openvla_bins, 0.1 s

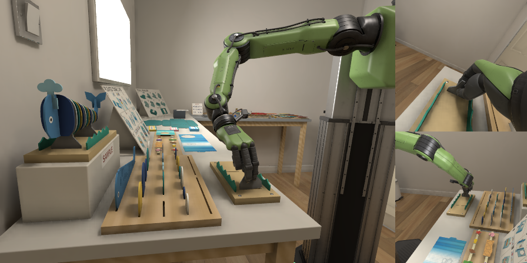R 129 110 532, 22 98 -1, 15 -5 -99, 0, tips 15 42 124, 21 56 125, 4 56 125, -10 40 66. Base. Camera 250, 3 -98 -18

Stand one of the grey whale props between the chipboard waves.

128 128 128 126 128 128 0 128 128 128 128 128 128 128 128 128 128 128 128 128 128 128
